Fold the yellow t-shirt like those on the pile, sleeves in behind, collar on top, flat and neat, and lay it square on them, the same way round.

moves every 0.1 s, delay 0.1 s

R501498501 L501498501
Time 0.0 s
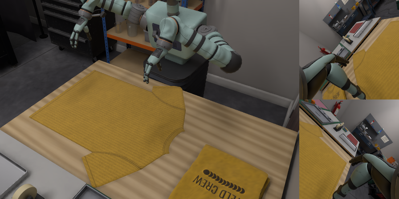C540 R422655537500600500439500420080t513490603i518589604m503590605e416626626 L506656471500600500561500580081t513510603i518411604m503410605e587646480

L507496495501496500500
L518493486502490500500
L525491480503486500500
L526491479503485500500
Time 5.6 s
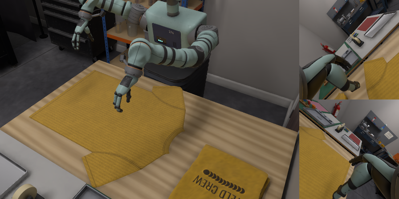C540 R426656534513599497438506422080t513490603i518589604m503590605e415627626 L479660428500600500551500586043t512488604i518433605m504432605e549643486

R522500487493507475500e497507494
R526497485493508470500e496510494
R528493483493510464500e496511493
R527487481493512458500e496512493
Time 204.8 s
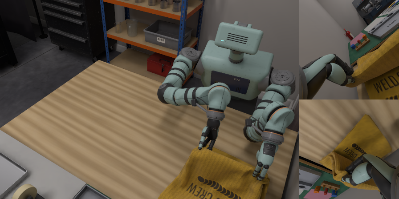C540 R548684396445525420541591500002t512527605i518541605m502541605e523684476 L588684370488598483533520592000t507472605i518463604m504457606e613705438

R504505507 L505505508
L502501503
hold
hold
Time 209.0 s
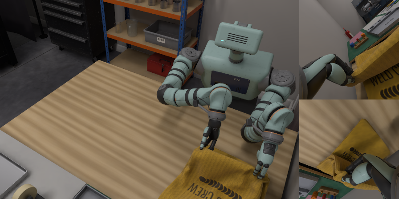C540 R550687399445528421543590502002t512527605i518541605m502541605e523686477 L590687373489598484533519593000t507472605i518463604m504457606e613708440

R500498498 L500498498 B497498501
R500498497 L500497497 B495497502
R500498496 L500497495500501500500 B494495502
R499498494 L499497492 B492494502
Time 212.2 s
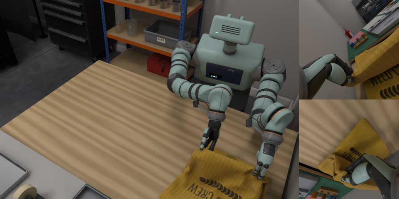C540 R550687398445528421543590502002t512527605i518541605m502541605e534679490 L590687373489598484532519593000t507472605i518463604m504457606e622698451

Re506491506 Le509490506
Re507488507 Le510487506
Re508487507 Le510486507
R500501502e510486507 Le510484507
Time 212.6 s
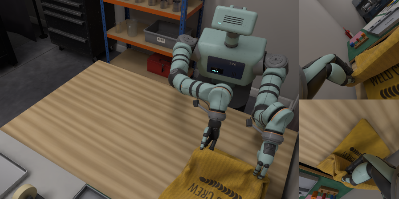C540 R550687399445528421543590502002t512527605i518541605m502541605e536674493 L590687373488598484532519593000t507472605i518463604m504457606e625694454

Re511484508 Le511482508
Re512483508 Le511480508
Re513482508 Li497518489e510479508
Re515482507 L500499502e509478507
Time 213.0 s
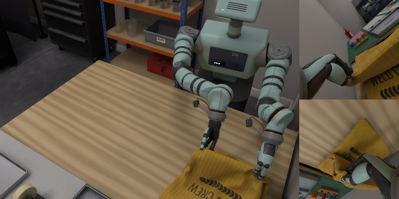C540 R550687398445528421543590502002t512527605i518541605m502541605e539667496 L590687373489598484532519593000t507472605i518463604m504457606e629687458

Re516481507 Le508478507
R499499503e517482506 Le507478506
Re517482505 L500498502e506478505
R500498503e518483504 Le505480504
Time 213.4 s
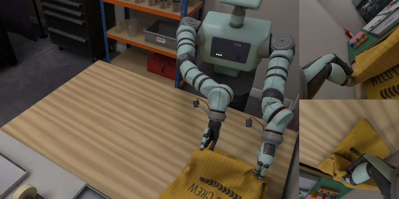C540 R550687398445528421543590502002t512527605i518541605m502541605e545659500 L590687373488598484532519593000t507472605i518463604m504457606e633678462

R500497503e518485503 L500497502e504482503
Re516487503 L501497502e503484502
R500497504e514489502 L501496502e502487501
Re511492501 Le501490500
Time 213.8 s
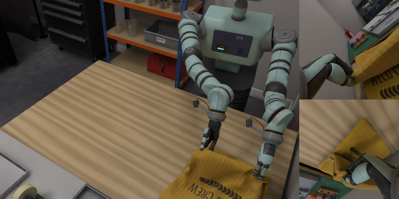C540 R550687398445528421543590502002t512527605i518541605m502541605e551653502 L590687373488598484532519593000t507472605i518463604m504457606e635672464

hold
hold
hold
hold
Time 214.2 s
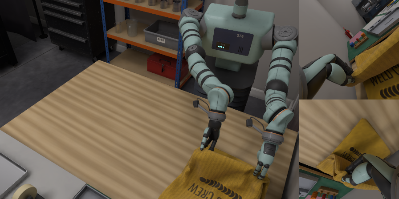C540 R550687398445528421543590502002t512527605i518541605m502541605e554651502 L590687373488598484532519593000t507472605i518463604m504457606e635670464

hold
hold
hold
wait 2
R502502509501500499500 L502501507
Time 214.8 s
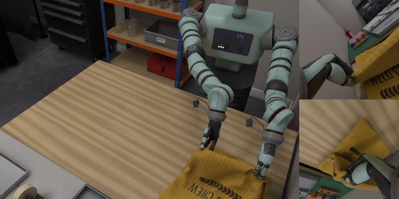C540 R550687398445528421543590502002t512527605i518541605m502541605e553651502 L590687373488598484532519593000t507472605i518463604m504457606e635670464

R505506514 L505505511
R506507515502500498500 L506507512
R505507514502500498500 L506507512
R506507513502500498500 L507507512e508515505
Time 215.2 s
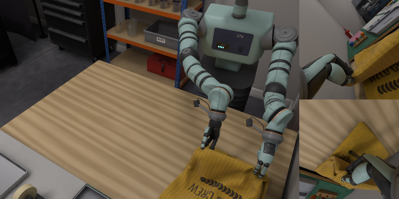C540 R552690402446531422544590504002t512527605i518541605m502541605e547655503 L592690376488598484532519593000t507472605i518463604m504457606e636676466

R507508513502500498500 L507508512e512514503
R506508512502500498500 L507508512499500500500e510514505
R505508512503500498500 L507508512e507515507
R506507512503500498500 L506508512499500501500e507515507
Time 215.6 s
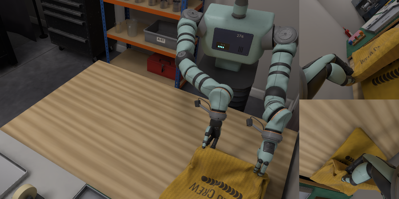C540 R555694407447534423547588507002t512527605i518541605m502541605e543660505 L595694380488598483532520593000t507472605i518463604m504457606e640684469

R506508512502500498500 L506508512498500501500e511516506
R506507512502500498500 L507507512497500501500e515514505
R505508512503500498500 L507508512498500502500e514514506
R506507511 L507508512498501502500
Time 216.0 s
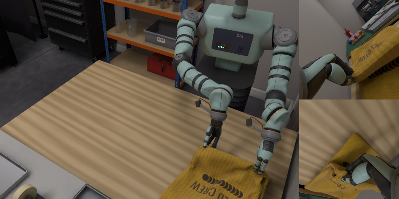C540 R557699411448539424549586510002t512527605i518541605m502541605e541664506 L597699385487597480532523592000t507472605i518463604m504457606e645692473

R506508511502500498500 L507508512498501502500
R505508512503500498500 L506508511498500502500
R505508512503500498500 L506508511498500501500
R506508511502500498500 L506508512498500501500
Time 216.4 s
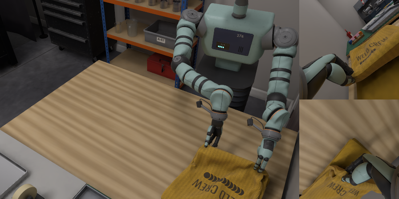C540 R560703416449543426551585514001t512527605i518541605m502541605e539667507 L600703390484596477531527591000t507472605i518463604m504457606e649699478

R506507511502500498500 L506508512498500502500
R506508512502500498500 L507508512498500502500
R506507511502500499500 L507507511498500501500
R503503507 L504504507
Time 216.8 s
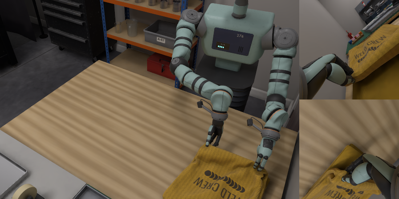C540 R562708420450547427554583517001t512527605i518541605m502541605e538671509 L602707394482595474530531590000t507472605i518463604m504457606e652705483

R501500503501500499500
hold
hold
hold
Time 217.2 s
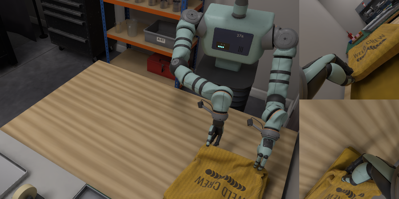C540 R563709422450548428554582518001t512527605i518541605m502542605e538672509 L603709396482595473530532590000t507472605i518463604m504457606e654707485

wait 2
R499498500
hold
R500497501
hold
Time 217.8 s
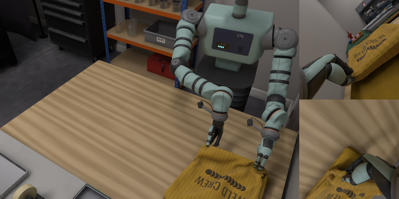C540 R563709421450549428554582518001t512527605i518541605m502542605e538671509 L603709396482595473530532590000t507472605i518463604m504457606e654706485

R500498502
hold
hold
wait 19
R502500505 L502500504499500501500
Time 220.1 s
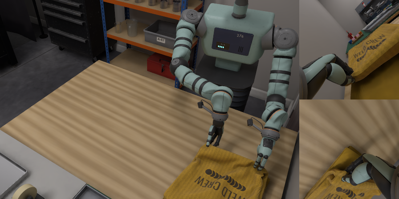C540 R563709421450548428554582518001t512527605i518541605m502542605e538671509 L603709396482595473530532590000t507472605i518463604m504457606e654706485

R504502509 L503502507
R505503511501500500500 L503504508499501501500
R504503511502500499500 L503505508498501501500e512504504
R504503510503500498500 L503505507498500502500e512504504
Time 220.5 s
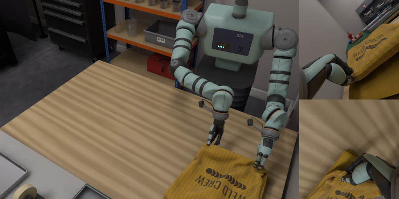C540 R565711424451549428554582519001t512527605i518541605m502542605e537673510 L604711398480594471530534589000t507472605i518463604m504457606e655708488

R504504509 L504505507498500502500
R503504509502500499500 L503505507498500501500
R503503508 L501504506498500501500
R502504507501500499500 L501504505498500502500
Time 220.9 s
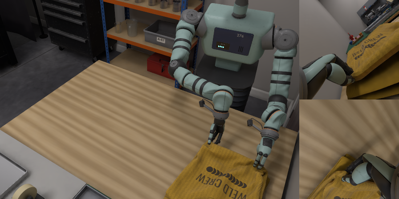C540 R567713428452553430556580522001t512527605i518541605m502542605e536675511 L606714400478592468529537588000t507472605i518463604m504457606e659711491

R502504506501500499500 L502502504498500502500
L502500503
R500499503
hold
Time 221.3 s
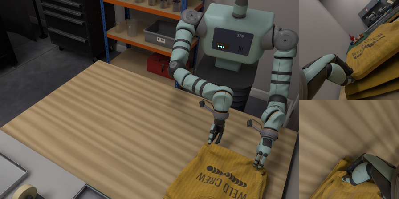C540 R567715429452554431556579522001t512527605i518541605m502542605e536676512 L606715401477591466529540587000t507472605i518463604m504457606e661713493

hold
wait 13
R499498503500501499500 L500499501
R498499505 L500500501
R497499505 L501500502
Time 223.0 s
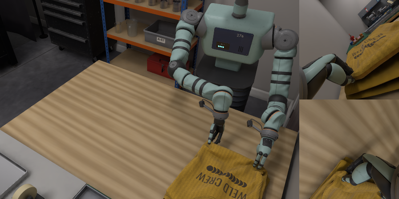C540 R567715430452554431557579522001t511527605i518541605m502542605e536677512 L606715401477591466529539587000t507472605i518463604m504458606e661713493

R497499505
L501499501t509465483
hold
hold
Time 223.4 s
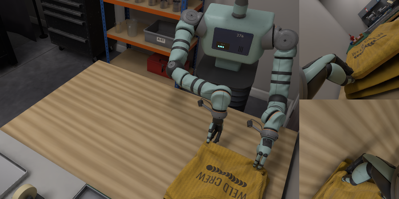C540 R566715431452554431557579522001t511527605i518541605m502542605e534677513 L606716401476591466529540587000t507472605i518463604m504458606e661713493

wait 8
Rt505533485i496479488m502490494 L501498501500500499500t509467485i497517490m500512493
R499498502500499500500t503521492i498491495m502498497 L502498501t507478491i499505496m500503496
R500498503t501501499i500509501m500511500 L501498501t506498498i500486502m499491498
R500497503t501489500i500520500m498515500 L501497501t505510500i501478502m499485500
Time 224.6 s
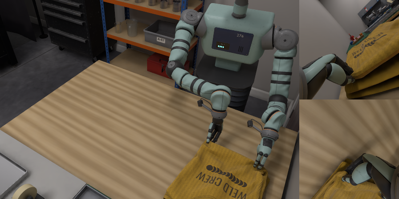C540 R566715431453554431557579523003t511528605i517543605m505544605e534678513 L607716401477591466529539587001t507471604i518461604m504456606e661713493

Rt502487500i501519500m499513500 Lt505513501i500481501m499482500
R501497502t501488500i500515499m499513500 L500497502t503514500i500485499m500485499
Rt500496500i500505500m500507500 L500497502t501506500i499494500m500493500
R501497502m500503500 L500497502t500501500i500498500m500499500
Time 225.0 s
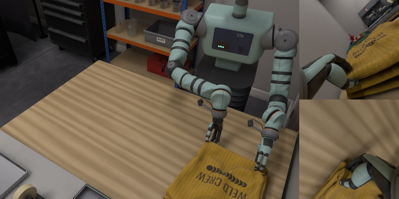C540 R566715432453554431557579523033t513516605i518562605m503561605e534678513 L607715402477591466529539587033t513484605i518439605m503437605e661713493

R501498503i500499500
R501498504m500499500 L500498502m500502500
R502498505 L501497503
R503498505 L503497505
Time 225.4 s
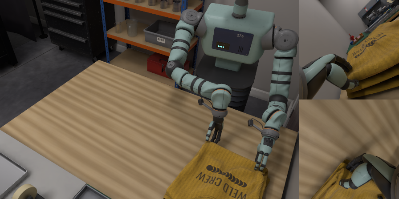C540 R567714433453554431557579523033t512517605i518562605m503562605e533678513 L607715402477591467529539587033t513484605i518438605m503438605e662713493

R505498507 L504496507
R506498509 L505496509
R506499511 L507496510
R507498512 L508495511
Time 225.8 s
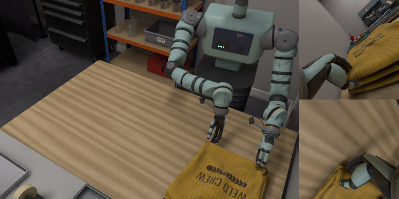C540 R569714435453554431557579523032t512517605i518562605m503562605e533679514 L609714405477591466529539587033t513483605i518438605m503438605e663714495

R508496512 L507494512
R508495512 L506492513
R507491511 L506489513
R506487510 L505487512
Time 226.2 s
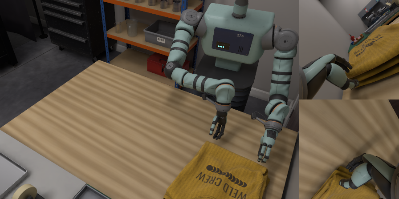C540 R572713440453554430557579523032t512517605i518562605m503562605e532680515 L612711410477591466529539587033t513483605i518438605m503438605e665716499

R505483509 L503483510
R504482507 L502482508
R502488504 L500488505
hold
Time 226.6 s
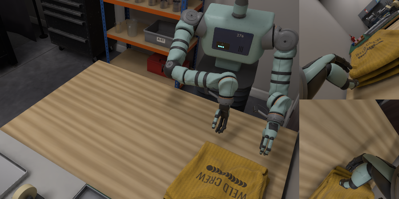C540 R574707444453554430557579523032t512517605i518562605m503562605e531678514 L614705414477591466529539587033t513483605i518438605m503438605e664716499

hold
R500498501
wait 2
R500493502499500501500t500495500i500505500m500505500 L500492502501500499500t500505500i500495500m500494500
R500486502t500490500i500511500m500511500 L499486502502500498500t500511500i500489500m500489500
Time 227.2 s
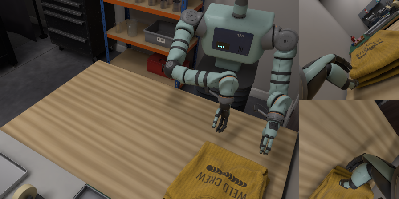C540 R574706443453554431557579523032t512517605i518562605m503562605e531677514 L613705414477591467529539587033t513483605i518438605m503438605e664716499

R499482502498500501500t500485500i500515500m500515500 L498482501502500498500t500516500i500484500m500484500e498491483
R498480502t500482500i500516500m500517500 L497479500503500498500t500518500i500483500m500483500e502488478
R498477502498500501500t500482499i500515500m500518500 L497477500504500497500t500518498i500484499m500482500e494487478
R498475501498500502500t500487498 L496476500504500497500i500489499
